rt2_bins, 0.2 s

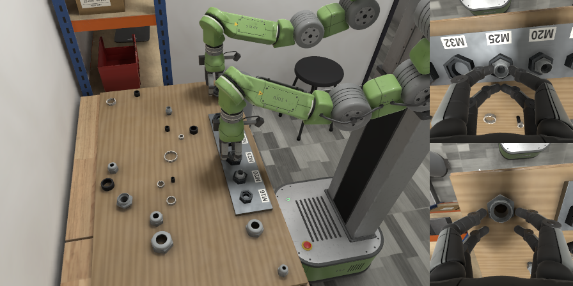R 506 -228 46, -1 0 -100, 4 100 0, 49, tips 19 -32 147, 18 32 146, -18 32 146, -18 -32 146. L 525 108 55, 1 -1 -100, 10 99 -1, 21, tips 18 18 146, 18 -19 147, -18 -8 143, -18 6 143. Base. Camera 707 789 832, -14 -68 -72, -98 19 1

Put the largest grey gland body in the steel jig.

0 128 128 127 128 128 128 156 128 128 128 128 128 128 128 128 128 128 128 128 128 128 127 128 128 128 244 128 128 128 128 128 128 128 128 128 128 128 128 128 128 128
